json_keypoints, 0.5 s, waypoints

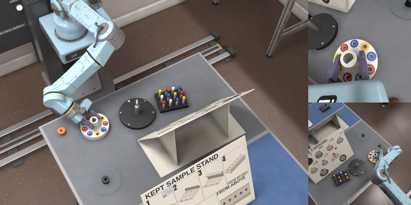R 640 -167 46, 66 47 -59, 58 -82 0, 42. Camera 1476 -425 1445, -47 32 -82, 52 85 3
{"arm": {"points": [560.6, -222.5, 116.9, 621.8, -141.3, 46.1, 657.7, -191.8, 46.3]}}

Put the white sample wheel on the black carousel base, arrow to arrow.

{"arm": {"points": [560.1, -221.9, 114.1, 632.8, -157.0, 43.2, 645.5, -174.8, 43.3]}}
